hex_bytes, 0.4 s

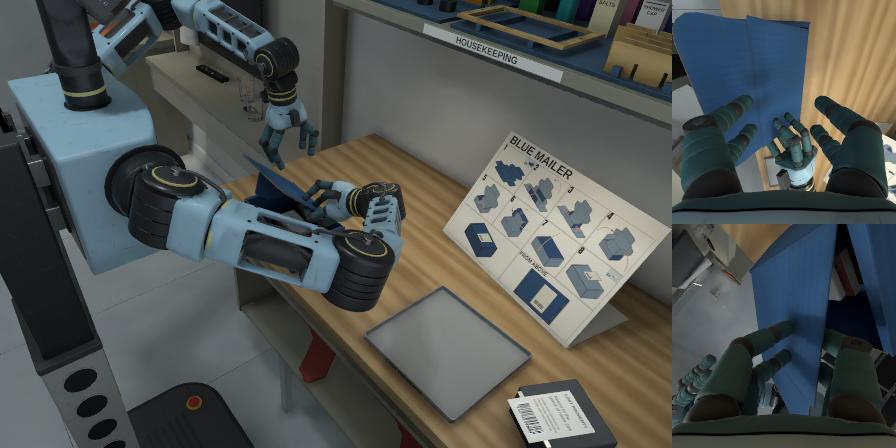R -28 646 928, -70 40 59, -25 64 -73, 3, tips 18 3 128, 19 23 130, -19 22 129, -19 2 128. L -76 553 973, 11 99 8, 80 -14 58, 63, tips 18 40 131, 19 -40 131, -19 -39 131, -19 39 131. Base. Camera 1642, 3 61 79, 100 -4 0

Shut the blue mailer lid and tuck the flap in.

800800800800800800FFF8008008008008008008008008008008008007F675C8497E681D8056EC800800800800800800800800800800800800800800800
